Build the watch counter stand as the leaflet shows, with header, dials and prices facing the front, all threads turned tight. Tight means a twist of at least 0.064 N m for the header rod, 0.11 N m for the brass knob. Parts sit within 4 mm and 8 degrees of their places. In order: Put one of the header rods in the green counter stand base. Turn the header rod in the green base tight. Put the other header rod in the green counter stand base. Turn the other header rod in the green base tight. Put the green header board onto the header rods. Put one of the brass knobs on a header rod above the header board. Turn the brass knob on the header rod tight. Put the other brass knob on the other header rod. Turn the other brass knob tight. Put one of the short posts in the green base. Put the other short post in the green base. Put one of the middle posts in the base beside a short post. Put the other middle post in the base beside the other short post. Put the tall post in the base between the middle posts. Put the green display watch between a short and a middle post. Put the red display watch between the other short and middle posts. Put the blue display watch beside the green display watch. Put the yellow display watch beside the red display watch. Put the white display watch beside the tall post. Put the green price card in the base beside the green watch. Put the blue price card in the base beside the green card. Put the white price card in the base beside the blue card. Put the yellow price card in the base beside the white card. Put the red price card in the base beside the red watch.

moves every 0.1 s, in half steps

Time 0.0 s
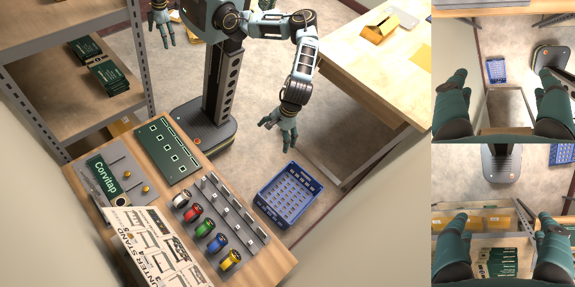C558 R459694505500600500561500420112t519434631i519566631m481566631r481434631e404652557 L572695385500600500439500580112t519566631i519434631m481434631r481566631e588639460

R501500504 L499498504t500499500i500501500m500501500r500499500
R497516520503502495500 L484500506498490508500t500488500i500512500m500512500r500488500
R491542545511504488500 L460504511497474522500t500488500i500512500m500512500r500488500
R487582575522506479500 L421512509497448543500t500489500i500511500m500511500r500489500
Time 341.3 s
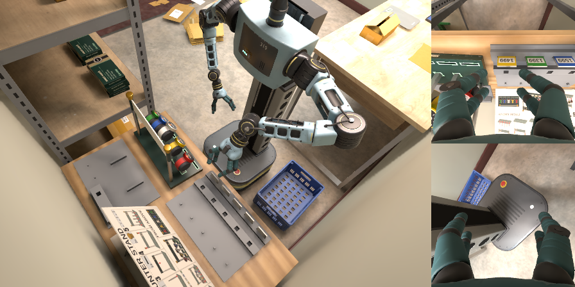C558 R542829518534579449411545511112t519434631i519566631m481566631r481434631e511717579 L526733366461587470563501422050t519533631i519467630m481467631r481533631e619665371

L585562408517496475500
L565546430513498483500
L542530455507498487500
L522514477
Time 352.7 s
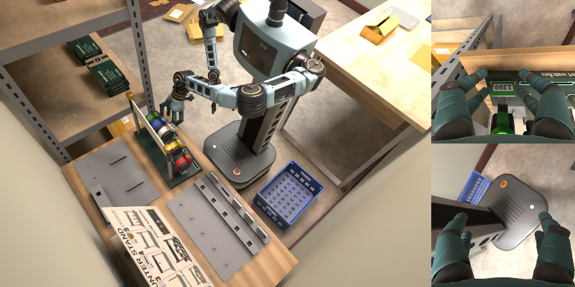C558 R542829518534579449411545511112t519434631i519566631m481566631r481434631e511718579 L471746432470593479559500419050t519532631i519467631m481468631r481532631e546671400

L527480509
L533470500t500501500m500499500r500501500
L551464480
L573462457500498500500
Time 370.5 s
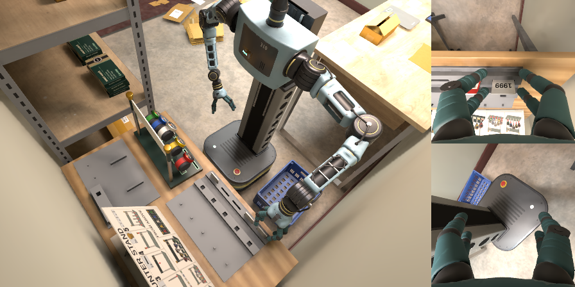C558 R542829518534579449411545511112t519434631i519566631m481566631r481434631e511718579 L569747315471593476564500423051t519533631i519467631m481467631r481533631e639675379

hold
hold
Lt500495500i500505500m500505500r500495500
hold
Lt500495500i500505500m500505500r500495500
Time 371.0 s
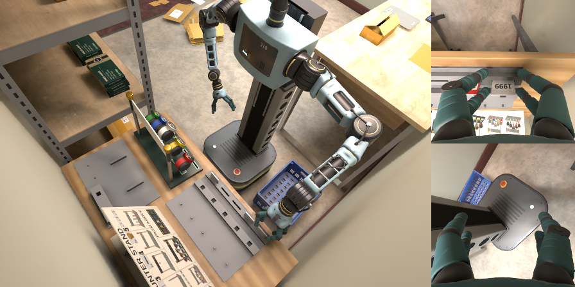C558 R542829518534579449411545511112t519434631i519566631m481566631r481434631e511718579 L569747315471593476564500423044t519530631i519469631m481470631r481531631e639675379

Li500504499m500505499r500496499
Lt500494499i500510498m500510498r500490498
Lt500491498i500515496m500516496r500484496
Lt500501501i500498501m500501500r500499501
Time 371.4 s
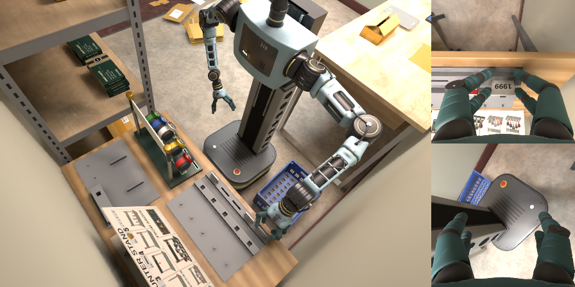C558 R542829517534579449411545511112t519434631i519566631m481566631r481434631e511718579 L569747315471593476564500423028t519523630i519479629m481472631r481528631e639675379

hold
Li500492502
Lr500498500
Lr500497500
hold
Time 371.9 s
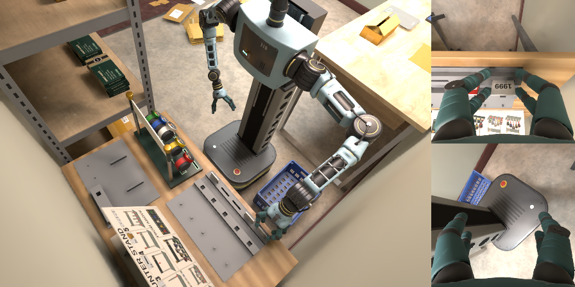C558 R542829518534579449411545511112t519434631i519566631m481566631r481434631e511718579 L569747315471593476564500423038t519527631i519473631m481471631r481529632e639675379

Lm500502500r500496499
L501494502
L501482502
L499460506m500503500
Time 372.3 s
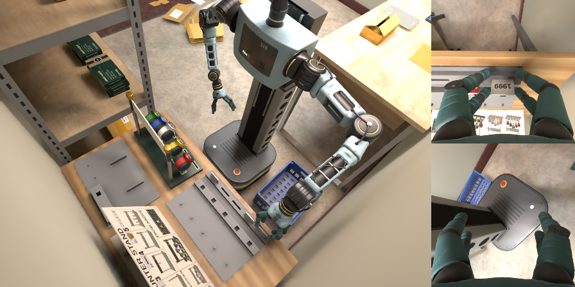C558 R542829517534579449411545511112t519434631i519566631m481566631r481434631e511718579 L569746315471593476564500423038t519527631i519473631m481471631r481528631e639675379

L494436509r500497499
L482420522m500504499
L465414539
L445418562m500505499
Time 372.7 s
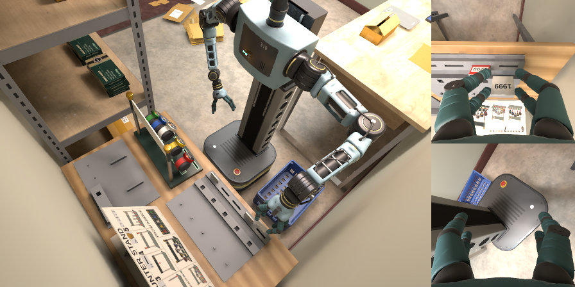C558 R542829517534579449411545511112t519434631i519566631m481566631r481434631e511718579 L567735318471593476564500423038t519527631i519473631m481471631r481528631e641674380

L425426586500502500500r500496499
L408432604
L398438617m500505499r500496500
L393440621500504500500e454472478
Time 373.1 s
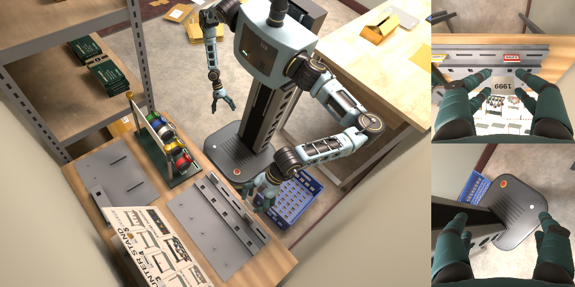C558 R542829518534579449411545511112t519434631i519566631m481566631r481434631e511718579 L552723335471593476563500423038t519527631i519473631m481471631r481529631e639672379

L392442625r500495500e441460473
L390446625m500505499e429454470
L392454623502504500500r500495499
L392472623
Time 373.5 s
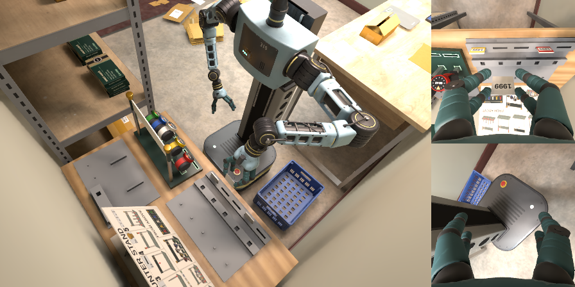C558 R542829518534579449411545511112t519434631i519566631m481566631r481434631e511718579 L537715352471593476562499422038t519527631i519473631m481472631r481528632e629666374

L392494623m500506499r500495499
L394516624
L394538626501504502500r500494499e373472488
L394552624e365478497
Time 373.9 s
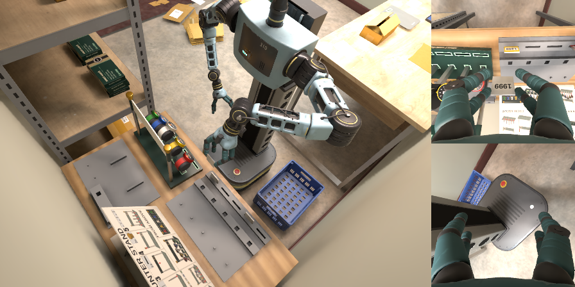C558 R542829518534579449411545511112t519434631i519566631m481566631r481434631e511718579 L518717373471593476561499421038t519527631i519473631m481472631r481528631e611660371

L394558624501504502500
L394562624502504500500
L394562624
L400564619501504502500m500507499r500494498e356516540
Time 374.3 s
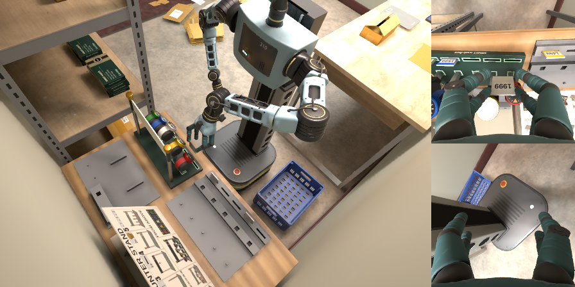C558 R542829518534579449411545511112t519434631i519566631m481566631r481434631e511718579 L501727393471593477560499420038t519527631i519473631m481472631r481528631e587659373

L409564607501504502500
L428564587
L449564561r500493499
L470556538r500493499
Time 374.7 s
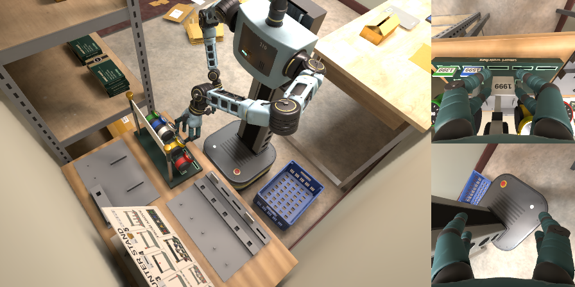C558 R542829518534579449411545511112t519434631i519566631m481566631r481434631e511718579 L490735405471593477559499420038t519527631i519473631m481472631r481528631e569663379

L487544519
L496530507
Lm500507499
hold
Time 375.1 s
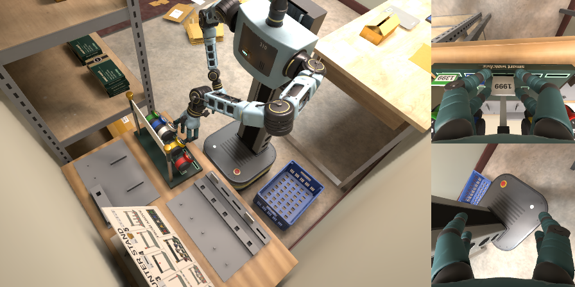C558 R542829518534579449411545511112t519434631i519566631m481566631r481434631e511718579 L488742407470593478559500419038t519527631i519473631m481472631r481528631e566666381

hold
Lr500492499
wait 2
Lm500508499
Lm500508498
L504500499
hold
Lm500508498
